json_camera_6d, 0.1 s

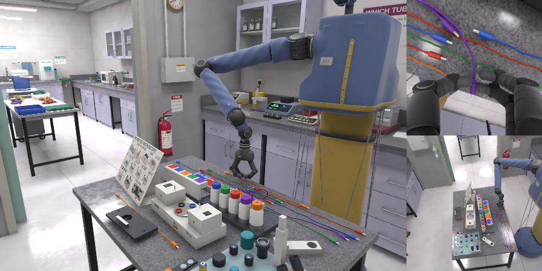R 227 236 1577, 1 96 27, -85 -13 50, 8, tips 0 -15 157, 15 17 158, -15 14 161. Base. Camera 690, -1 -96 -27
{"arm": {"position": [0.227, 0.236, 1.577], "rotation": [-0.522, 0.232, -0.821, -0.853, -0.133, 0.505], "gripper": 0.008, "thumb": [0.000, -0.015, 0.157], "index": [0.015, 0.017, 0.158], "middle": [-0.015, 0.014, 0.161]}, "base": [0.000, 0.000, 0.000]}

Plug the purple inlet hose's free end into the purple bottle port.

{"arm": {"position": [0.227, 0.226, 1.572], "rotation": [-0.694, 0.201, -0.691, -0.720, -0.187, 0.668], "gripper": 0.000, "thumb": [0.000, -0.011, 0.154], "index": [0.015, 0.018, 0.158], "middle": [-0.015, 0.006, 0.157]}, "base": [0.000, 0.000, 0.000]}
